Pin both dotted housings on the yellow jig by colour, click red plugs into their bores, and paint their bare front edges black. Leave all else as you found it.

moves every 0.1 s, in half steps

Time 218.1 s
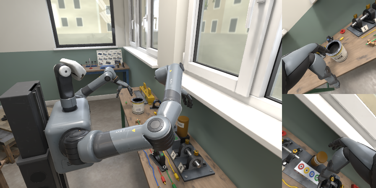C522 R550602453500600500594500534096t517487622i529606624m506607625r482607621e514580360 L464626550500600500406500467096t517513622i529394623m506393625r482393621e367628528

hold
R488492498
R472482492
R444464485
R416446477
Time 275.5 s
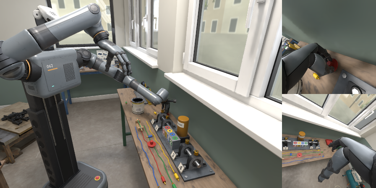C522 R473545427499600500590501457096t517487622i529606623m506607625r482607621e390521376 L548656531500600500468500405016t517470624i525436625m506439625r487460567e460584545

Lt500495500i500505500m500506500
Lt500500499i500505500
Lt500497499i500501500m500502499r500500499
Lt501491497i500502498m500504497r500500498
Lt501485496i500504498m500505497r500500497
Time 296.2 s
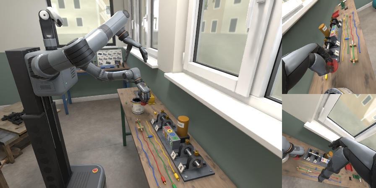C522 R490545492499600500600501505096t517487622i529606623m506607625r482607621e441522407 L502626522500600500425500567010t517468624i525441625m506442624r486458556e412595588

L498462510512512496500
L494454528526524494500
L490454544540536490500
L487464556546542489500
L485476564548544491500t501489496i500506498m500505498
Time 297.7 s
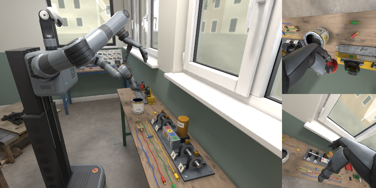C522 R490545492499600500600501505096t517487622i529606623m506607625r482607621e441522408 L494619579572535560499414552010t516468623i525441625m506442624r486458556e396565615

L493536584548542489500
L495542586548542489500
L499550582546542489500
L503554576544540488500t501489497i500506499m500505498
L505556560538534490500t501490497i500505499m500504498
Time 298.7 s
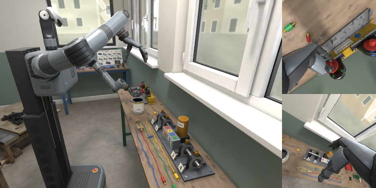C522 R490545492499600500600501505096t517487622i529606623m506607625r482607621e441522408 L496640605596500527500400499010t516468623i525441625m506442624r486458556e384568618

hold
hold
hold
L502498500
L508498500
L510498500
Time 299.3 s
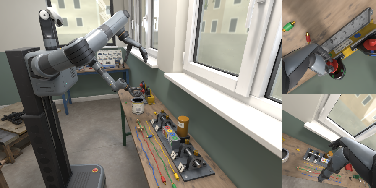C522 R490545492499600500600501505096t517487622i529606623m506607625r482607621e441522408 L497639605596500527500400500010t516468623i525441625m506442624r486458556e384568618

L510498500498500502500
L512498500
L512498500
L510500500
L510500502
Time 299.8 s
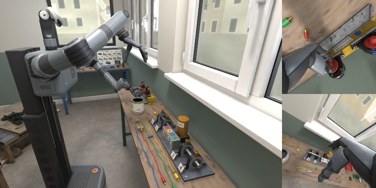C522 R490545492499600500600501505096t517487622i529606623m506607625r482607621e441522408 L500639605596501527501400500010t516468623i525441625m506442624r486458556e386569617

L510498502
L512498502
L512500502
L510500502
L510500502
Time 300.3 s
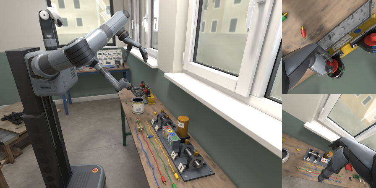C522 R490545492499600500600501505096t517487622i529606623m506607625r482607621e441522408 L503639606596501527501400500010t516468623i525441625m506442624r486458556e388569617

L510498502
L510500502500502502500
L512500504
L512500502500500500500
L514500502t502489498m500504499
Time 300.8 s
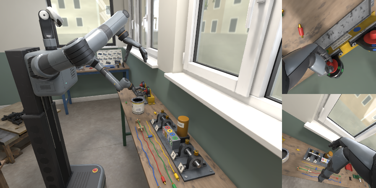C522 R490545492500600500600500505096t517487622i529606623m506607625r482607621e441522408 L505639606596501526501400500010t516468623i525441625m506442623r486458556e390570616

L518500504t502488497i500506498m500505498
R504502500 L522500504t503487496
L526500506m500505498
R508504500 L530500506t502487496i499507498
L534500508
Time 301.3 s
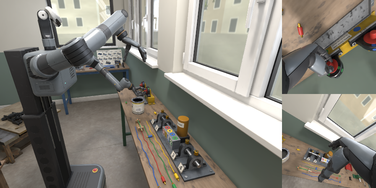C522 R489544491500600500600500505096t517487622i529606623m506607625r482607621e441522407 L506639607596501527501400500010t516468623i525442624m506443623r486458556e390571616

L508506502 B500500500
hold
hold
L508504502m500503499
hold
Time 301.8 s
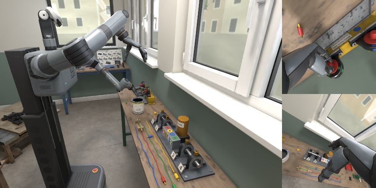C522 R490545491500600500600500505096t517487622i529606623m506607625r482607621e441522407 L506639606596501527501400500009t516469623i524443624m506444623r486458556e390571616

hold
L500504498
L490504496
L490504496
hold
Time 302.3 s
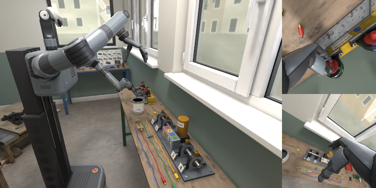C522 R490545492499600500600501505096t517487622i529606623m506607625r482607621e441522407 L505639606596501527501400500010t517469623i524443624m506444624r486458556e389570616

R498498500 L492504498
hold
Lt501490497i500505498
R498500500 L496504498t500496499i500502499m500501499
L496504500t500501500i500499500m500499500
L496504500t500501500i500498500m500498500
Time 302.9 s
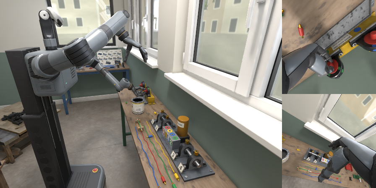C522 R490545492499600500600501505096t517487622i529606623m506607625r482607621e441522408 L505639606596501527501400500012t516470623i524442624m506443624r486458556e389570616

L496504498t500501500i500498500m500498500
Lt500501500i500497500m500497500
L496502498t501504499i501493500m500492500r500501502
L486500496t501507499i501490500m500490500r500501505
R500500498 L474498494t501507499m500491500r500501505
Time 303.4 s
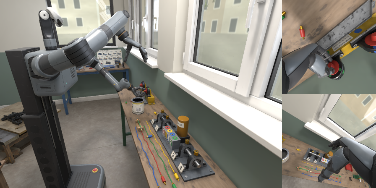C522 R490545492499600500600501505096t517487622i529606623m506607625r482607621e441522408 L503640606596502527502400500024t517476623i525435624m506435624r487458558e388570616

L468498492t500503500m500495501r500501505
L468498492t500499501r500501505
L478498494t500497501r500501505
L488500498
Lr500500502
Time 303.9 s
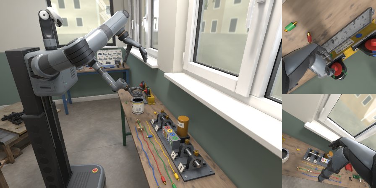C522 R490545492499600500600501505096t517487622i529606623m506607625r482607621e441522407 L496640604596501527501400500031t517477624i526430624m506430625r487460566e384568618

hold
hold
hold
L492480494498498500500t500495500i500504500m500504500
L484458486492494498500t500495499i500501500m500502499
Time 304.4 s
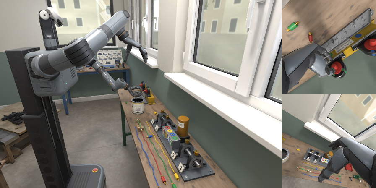C522 R490545492499600500600501505096t517487622i529606623m506607625r482607621e441522407 L495637603596501528501400502027t517475624i525432625m506432625r487460566e384567618

L476436468478482492500t500498500i500501500m500502500
L475422450464470488500t500499500i500501500m500501500
L479426434454464485500t500495499i500503500m500503500r500500499
L485438424450460483500t499500500i500500501m500501500r500500501
L491450418450458483500t500495499i500502499m500502499r500500499
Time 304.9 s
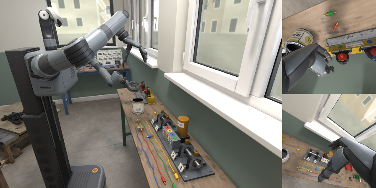C522 R490545492499600500600501505096t517487622i529606623m506607625r482607621e441522407 L489619588583506555482409537021t517471623i525433625m506434624r487460566e382563620

L497458418450458483500t500502501i500501500m500500501r500500501
L499464414448458485500
L501470414448458485500m500500501
L503478414448458487500t500501500
L505482414448458487500
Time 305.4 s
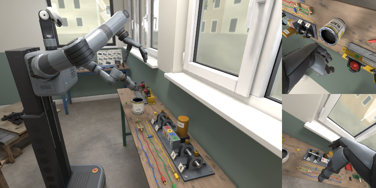C522 R490545492499600500600501505096t517487622i529606623m506607625r482607621e441522407 L489611565558529576451439562021t517472624i525434625m506435625r487460567e391582610

L505486412448458487500
L507490414450458489500
L507494414448458489500
L507498416448458489500
L509504416450458491500
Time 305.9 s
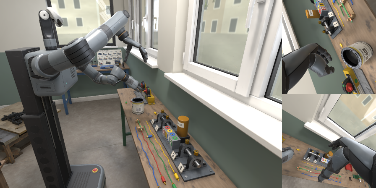C522 R490545492499600500600501505096t517487622i529606623m506607625r482607621e441522407 L490610541532562572421476556021t517472624i525435625m506435625r487460567e404600588

L509510416450456493500e527534414
L509512418450456493500e521528416
L509518418450456493500
L511526420450456495500
L511532422452456497500
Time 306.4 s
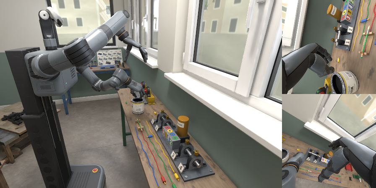C522 R490545492499600500600501505096t517487622i529606623m506607625r482607621e441522407 L493617517510589543403500522021t517472624i525435625m506435625r487460567e409609564

L509542422452454497500e505506448
L509552428454454497500e514494478
L509566436456456500500e516492492
L509578444458458502500e512494498
L506578460468468502500e510494506
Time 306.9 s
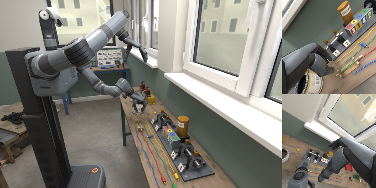C522 R490545492499600500600501505096t517487622i529606623m506607625r482607621e441522407 L495634498500600506402501480021t517472624i525435625m506435625r487460567e412608556

L502572476480480500500e502498506
L500552490
L500532496
L500514498
L500506500500500500500
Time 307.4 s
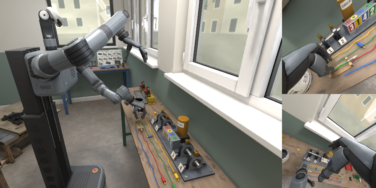C522 R490545492499600500600501505096t517487622i529606623m506607625r482607621e441522407 L496645495500600500403500475021t517472624i525435625m506435625r487460567e411608557

hold
hold
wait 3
L492516502500502500500
L486532504498504500500
L488536504
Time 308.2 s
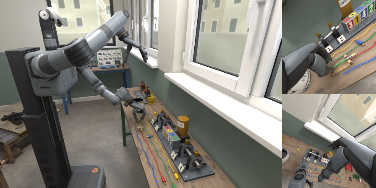C522 R490545492499600500600501505096t517487622i529606623m506607625r482607621e441522407 L494649496500600500403500476021t517472624i525435625m506435625r487460567e409609558

L494532502
L498530500
L500522498
hold
L500502500
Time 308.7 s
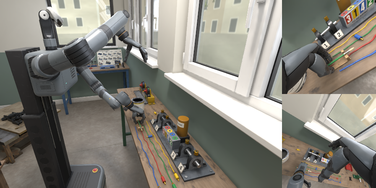C522 R490545492499600500600501505096t517487622i529606623m506607625r482607621e441522407 L493655496500600500403500476021t517472624i525435625m506435625r487460567e408610558

Lt500497500i500503500m500504500
Lt500495500i500505500m500506500
Lt500495500i500505500m500506500
Lt500495500i499505500m500506500
Lt500495500i499505500m500506500
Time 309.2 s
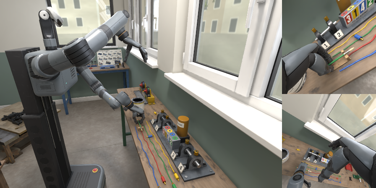C522 R490545492499600500600501505096t517487622i529606623m506607625r482607621e441522407 L493655496500600499403500476010t517467624i525440625m506441625r487460567e408610558

Lt500496500i499506500m500506500
Lt500495500i499506500m500506499
Lt499500500i499506500m500501499
Lt500495498i500502498m500502498r500500499
Lt501492497i500502498m500503498r500500497
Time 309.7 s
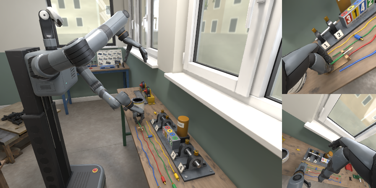C522 R490545492499600500600501505096t517487622i529606623m506607625r482607621e441522407 L493655496500600499403500476004t516466624i524446626m506445625r487460567e408610558

hold
Lt501492498i500503499m500505499r500500497
Li500505499r500500497
Lr500500497
hold
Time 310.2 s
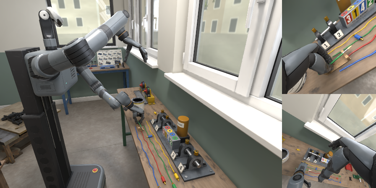C522 R490545492499600500600501505096t517487622i529606623m506607625r482607621e441522407 L493655496500600499403500476002t517464624i524445625m506446625r487460562e408610558

L500496500i500504499r500500497
L500476502502502500500
L500454508508506498500
L500432534524516490500r500499499e518484536
L499418562538526484500e519476562
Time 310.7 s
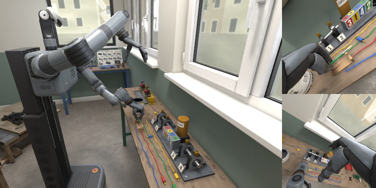C522 R490545491499600500600501505096t517487622i529606623m506607625r482607621e441522407 L494646499504600508402505483002t517464624i524445625m506447625r487459559e410609561

L497416580544532484500e513470574
L497420588546532485500e507466582
L497424594548532483500e501458590
L497428596546532483500
L499432596546532483500
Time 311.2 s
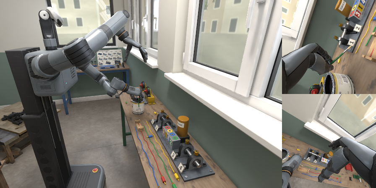C522 R490545492499600500600501505096t517487622i529606623m506607625r482607621e441522407 L493624525527585545404521519002t517464624i524445625m506447625r487459559e410598585

L497436600548532483500
L497442602548532483500e461422600
L497450598546532483500e453412593
L497464584542528484500
L497480566534524488500
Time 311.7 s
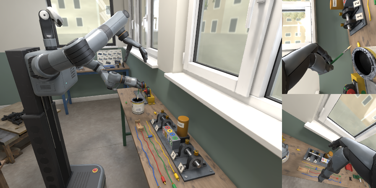C522 R490545492499600500600501505096t517487622i529606623m506607625r482607621e441522407 L493608552556554563419519555002t517464624i524445625m506447625r487459559e398578610

L500496542524516492500
L500506522514508494500
L502508510
L502506504
hold
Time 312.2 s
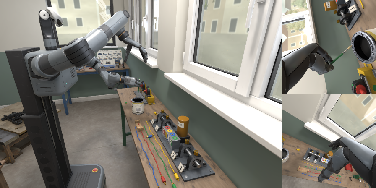C522 R490545492499600500600501505096t517487622i529606623m506607625r482607621e441522407 L493608559563543565424515564002t517464624i524445625m506447625r487459559e393572614

hold
hold
L496522502
L494544504
L496552504
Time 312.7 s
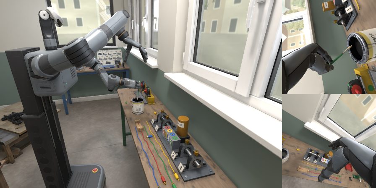C522 R490545492499600500600501505096t517487622i529606623m506607625r482607621e441522407 L492614559563543565424515564002t517464624i524445625m506447625r487459559e392575614

L498552502
L500546500
L500538500e504512492
L498532500
L500524500
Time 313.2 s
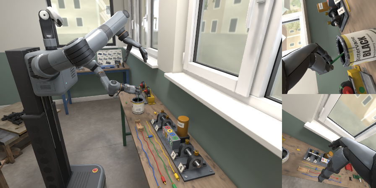C522 R490545492499600500600501505096t517487622i529606623m506607625r482607621e441522407 L492626559563543565424515564002t517464624i524445625m506447625r487459559e392579611

L498514498
hold
L500500500
hold
hold
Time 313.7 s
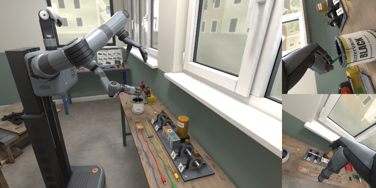C522 R490545492499600500600501505096t517487622i529606623m506607625r482607621e441522407 L492627559563543565424515564002t517464624i524445625m506447625r487459559e392580611

hold
L500476500
L500452502
L504436508494492500500
L512434516484484500500
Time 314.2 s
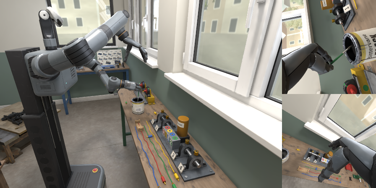C522 R490545492499600500600501505096t517487622i529606623m506607625r482607621e441522407 L493616560560546565422517560002t517464624i524445625m506447625r487459559e392577613

L520464532470468498500e508500498
L525498550458452496500e510522486
L523516558452446495500
L517524562450444495500
L507528560452444495500
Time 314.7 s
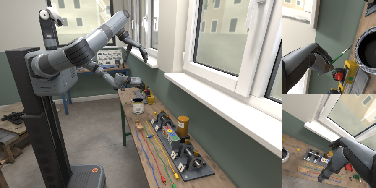C522 R490545492499600500600501505096t517487622i529606623m506607625r482607621e441522407 L498618575532572562407535508002t517464624i524445625m506447625r487459559e393582609

L501530560452444495500
L493536558454444497500e494530482
L487542556456442498500e494530482
L481546554458442500500e490532480
L473550550456442500500e488534478
